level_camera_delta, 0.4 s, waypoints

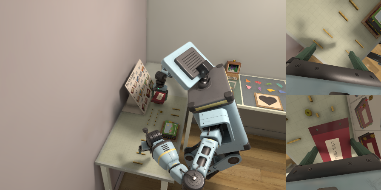R 137 1160 1463, -1 100 -1, -93 -1 36, 104. L 37 1108 874, -10 94 34, 97 1 26, 106. Base. Camera 1222, 0 61 79, 100 0 0

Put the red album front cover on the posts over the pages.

R478474344501495500498 L500500500 B500500500
